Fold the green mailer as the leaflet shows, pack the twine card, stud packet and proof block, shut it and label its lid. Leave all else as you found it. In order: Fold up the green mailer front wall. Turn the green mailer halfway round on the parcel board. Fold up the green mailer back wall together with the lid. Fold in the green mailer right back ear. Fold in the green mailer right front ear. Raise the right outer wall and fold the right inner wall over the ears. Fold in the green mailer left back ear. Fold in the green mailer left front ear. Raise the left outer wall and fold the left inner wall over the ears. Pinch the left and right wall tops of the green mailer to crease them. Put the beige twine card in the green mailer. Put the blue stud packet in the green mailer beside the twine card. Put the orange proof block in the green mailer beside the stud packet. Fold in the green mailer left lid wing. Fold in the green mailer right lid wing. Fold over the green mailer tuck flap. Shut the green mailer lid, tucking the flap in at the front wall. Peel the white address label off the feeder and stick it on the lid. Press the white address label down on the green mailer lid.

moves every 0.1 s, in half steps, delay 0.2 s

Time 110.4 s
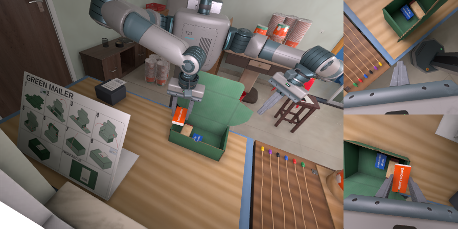C542 R529615374502599512403499525049e451529407 L614605380476597503444483581000e697562425

R677498463499520497500
R647498471498516499500
R593500483
R540498492
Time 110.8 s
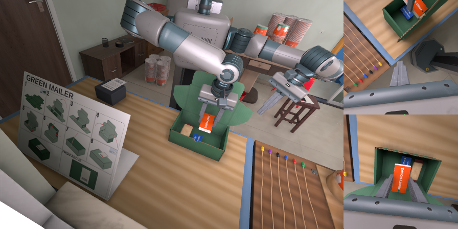C542 R558616367504599512407499536049e478532399 L614605380476597503444483581000e697562424

hold
hold
hold
R499530502
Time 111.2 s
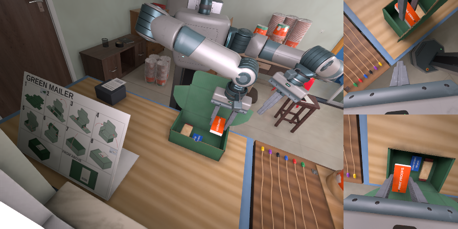C542 R566616366504599512408499538049e489534398 L614605380476597503444483581000e697562424

R499562502
R499590504500502500500
R497598503
R497594503
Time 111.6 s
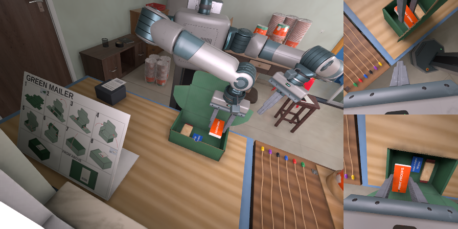C542 R566622365504599511408500538049e489536398 L614605380476597503444483581000e697562424

R497584503498502499500
R499568504e510540495
R499548504e509528497
R499528504e511518497
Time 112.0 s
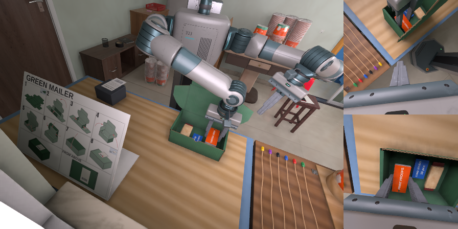C542 R566637365504599511408499539049e490545396 L614605380476597503444483581000e697562424

hold
hold
hold
R497498501
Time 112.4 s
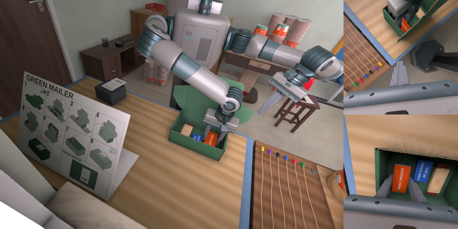C542 R566642366504599511408500540049e491548396 L614605380476597503444483581000e697563424

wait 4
R497498501
hold
hold
R497498501500500500507 L491482489494520519540
L484464476489538536540
L481450467484554552540
R499490504 L480444464482558557540
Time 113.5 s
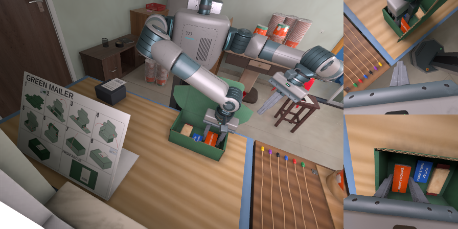C542 R566642365505599511408500540056e491548396 L613604380474597504446483582000e697563425

R499456504 L480442464481560561540
R497414501 L480440464479560560540
R497382503 L482440465479560560523
R487372507501496498500 L483438467479562560500
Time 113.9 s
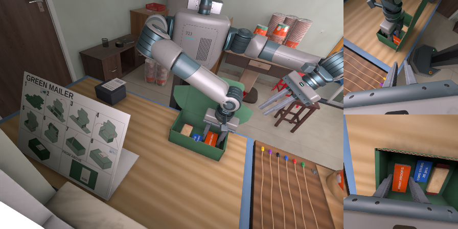C542 R566640366504599511408500540056e490547396 L611596374448585508480479596037e699565429

R448388517497480495500 L484440470481562561500
R404412526495464490500 L486442471482558557500
R362438539493448487500 L490458480487542542500
R339456546492440485500
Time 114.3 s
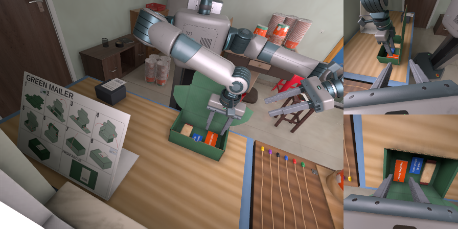C542 R564622366505599510407501537056e486536398 L608587368427565522520489597060e696570424

R331468552490436484500 L496488501
R330472554490434484500e312506565
R330474554490434484500e319512577
R331474552490432484500
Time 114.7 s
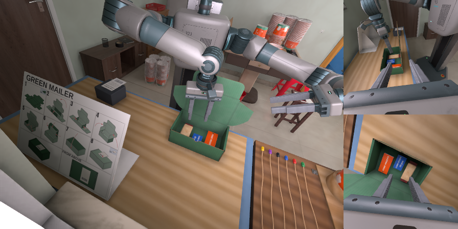C542 R541613372510599508401509507056e458531404 L607582365422553533538500592060e691573418

R333472559490430484500
R348468572488426484500
R399460600485420483500
R461454624483416482500e410514581
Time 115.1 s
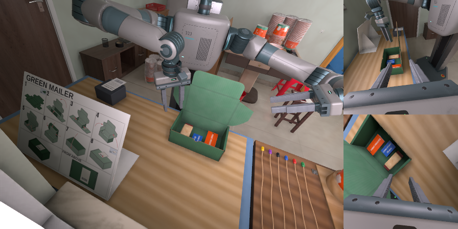C542 R514609381516598506406518469056e428533418 L607582365421552533539500592060e691573418

R528452639480418483500e457496545
R573454642482424484500e494482513
R600454642482430484500
R604458635483436486500
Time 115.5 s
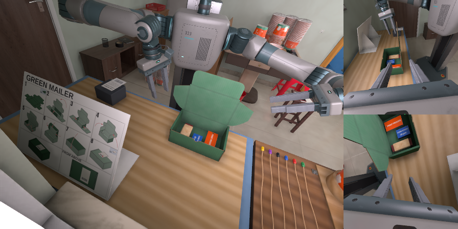C542 R503602398524597505431520430056e411536433 L607581366422553533539500592060e691573418

R576470599488454490500
R542482559
hold
hold
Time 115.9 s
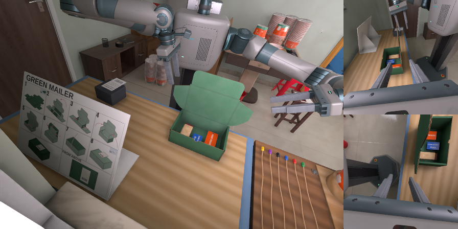C542 R518595419528596504462515409056e415531430 L607582365422552533539500592060e691573418

hold
hold
hold
hold
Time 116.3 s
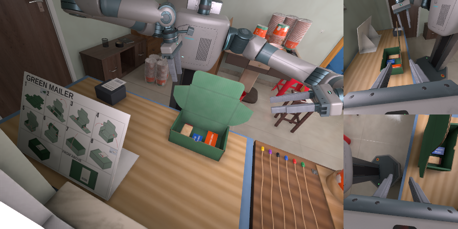C542 R521594422530595505466516407056e416530429 L607582365422553533539500592060e691573418

R499500502 L497496503
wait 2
R510508488500500500514 L468518515e500500500
R519514474 L441538528e499512502
R529514467498500499500 L420552536
R533508468 L415554536
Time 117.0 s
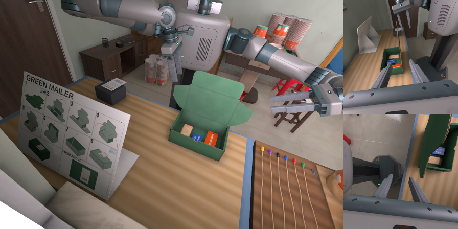C542 R521595421530595505466516407068e417531429 L606582366422553533538500592060e691573418

R526502479 L415554536
L417552537
L417552537
L417552537
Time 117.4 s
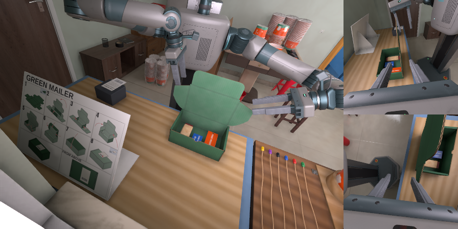C542 R526597416530595505466516407070e422532424 L593591371422553533539499592060e691577418

L418552535
L422550534
L444536524
L468518515
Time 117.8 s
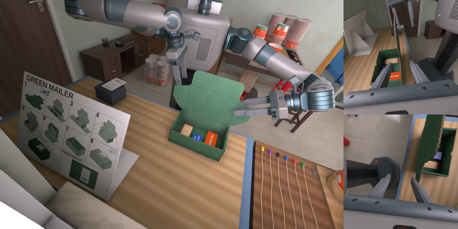C542 R527597415530595505466515407070e422532423 L580600377422553533539500592060e688582417

hold
hold
hold
L499498502500500500460
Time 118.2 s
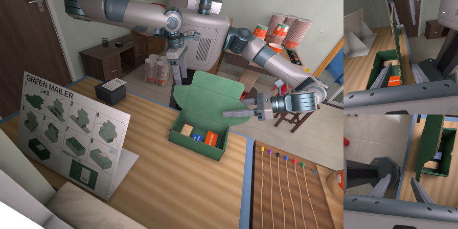C542 R527597415530595505466515407070e422531423 L573605380422553533539500592060e686585415

L499498502498500499460
L499498502498500499460
L499498502500500500476
hold
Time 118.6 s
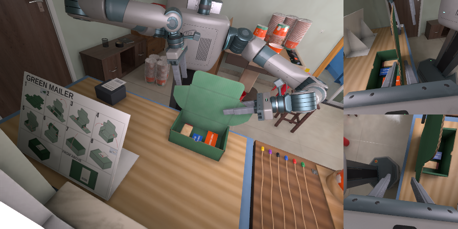C542 R527597415530595505466515407070e422531423 L573605380422553533539500592015e686585415

hold
R499500497497500501500 L497498503500500500500
R493502475488504505500
R489506448476506509500e513480498
R491506428476506509500e517484493
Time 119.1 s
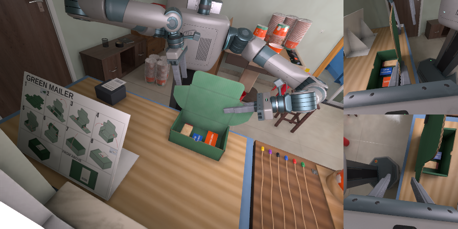C542 R527597415530595505466515407070e422531423 L573605380422553533538500592003e686585415

R502504419481506509500e524488484
R522500417488504505500e538498472
R542500421e551502464 L498498508e495496496
R560498437
